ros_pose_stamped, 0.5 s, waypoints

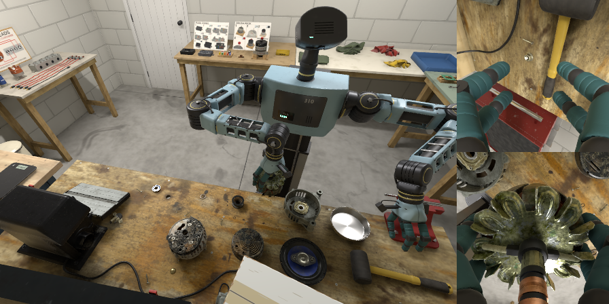R 380 -30 211, 0 0 -100, 78 -62 0, 95, tips 20 -55 131, 19 55 132, -19 56 132, -19 -56 132. L 453 420 201, 48 23 -85, -83 -21 -52, 47, tips 19 32 131, 19 -31 131, -19 -31 131, -19 31 131. Base. Camera 932 42 885, -66 -29 -69, -38 93 -3
right_pose: {position: {x: 0.3796, y: -0.0295, z: 0.2113}, orientation: {x: 0.900, y: 0.436, z: 0.001, w: 0.002}}
right_gripper: {position: 0.0946}
right_thumb: {thumb_x: 0.0198, thumb_y: -0.0553, thumb_z: 0.1311}
right_index: {index_x: 0.0186, index_y: 0.0555, index_z: 0.1318}
right_middle: {middle_x: -0.0186, middle_y: 0.0564, middle_z: 0.1318}
right_ring: {ring_x: -0.0186, ring_y: -0.0564, ring_z: 0.1318}
left_pose: {position: {x: 0.4532, y: 0.4202, z: 0.2009}, orientation: {x: -0.767, y: 0.579, z: -0.124, w: 0.246}}
left_gripper: {position: 0.0473}
left_thumb: {thumb_x: 0.0188, thumb_y: 0.0322, thumb_z: 0.1313}
left_index: {index_x: 0.0186, index_y: -0.0313, index_z: 0.1307}
left_middle: {middle_x: -0.0186, middle_y: -0.0312, middle_z: 0.1307}
left_ring: {ring_x: -0.0186, ring_y: 0.0315, ring_z: 0.1310}
base: {forward: 0.0000, left: 0.0000, turn_left: 0.000}

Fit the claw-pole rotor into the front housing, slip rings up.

right_pose: {position: {x: 0.3457, y: 0.1108, z: 0.2051}, orientation: {x: 0.826, y: 0.564, z: 0.002, w: -0.001}}
right_gripper: {position: 0.0802}
right_thumb: {thumb_x: 0.0187, thumb_y: -0.0283, thumb_z: 0.1321}
right_index: {index_x: 0.0186, index_y: 0.0152, index_z: 0.1305}
right_middle: {middle_x: -0.0186, middle_y: 0.0135, middle_z: 0.1301}
right_ring: {ring_x: -0.0186, ring_y: -0.0144, ring_z: 0.1307}
left_pose: {position: {x: 0.4520, y: 0.4205, z: 0.2011}, orientation: {x: -0.767, y: 0.579, z: -0.125, w: 0.246}}
left_index: {index_x: 0.0186, index_y: -0.0309, index_z: 0.1308}
left_middle: {middle_x: -0.0186, middle_y: -0.0315, middle_z: 0.1307}
left_ring: {ring_x: -0.0186, ring_y: 0.0315, ring_z: 0.1311}
base: {forward: 0.0000, left: -0.0001, turn_left: 0.000}
